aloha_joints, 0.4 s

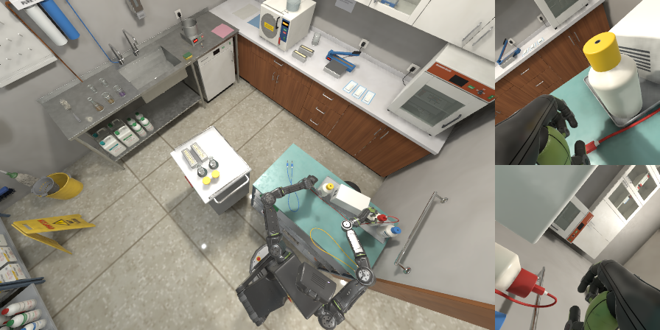R joints 111 -4 -123 66 -164 76 -152, 708 -24 234, 65 -75 13, 73 66 18, 12, tips 18 28 106, 17 66 108, 7 43 74, -10 40 66, -21 39 60. L joints 125 63 -124 86 89 -54 35, 573 406 77, 2 -9 -100, -99 -17 -1, 11, tips 17 -28 106, 18 -66 108, 6 -43 74, -10 -40 66, -22 -39 60. Torso joints 292. Base. Camera -116 341 1513, 24 32 -91, 81 -59 1
[2.178, 1.100, -2.160, 1.509, 1.552, -0.944, 0.619, 0.12, 0.017, -0.028, 0.106, 0.018, -0.066, 0.108, 0.006, -0.043, 0.074, -0.010, -0.040, 0.066, -0.022, -0.039, 0.060, 1.943, -0.077, -2.144, 1.157, -2.858, 1.327, -2.649, 0.12, 0.018, 0.028, 0.106, 0.017, 0.066, 0.108, 0.007, 0.043, 0.074, -0.010, 0.040, 0.066, -0.021, 0.039, 0.060, 0.292, 0.000, 0.000, 0.000]

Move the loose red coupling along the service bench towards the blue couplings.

[2.161, 1.105, -2.160, 1.513, 1.542, -0.930, 0.626, 0.12, 0.017, -0.028, 0.107, 0.018, -0.066, 0.108, 0.006, -0.043, 0.074, -0.010, -0.040, 0.066, -0.021, -0.039, 0.060, 1.943, -0.077, -2.144, 1.157, -2.858, 1.326, -2.649, 0.12, 0.017, 0.028, 0.106, 0.017, 0.066, 0.107, 0.007, 0.043, 0.074, -0.010, 0.041, 0.065, -0.021, 0.039, 0.059, 0.292, 0.000, 0.000, 0.000]
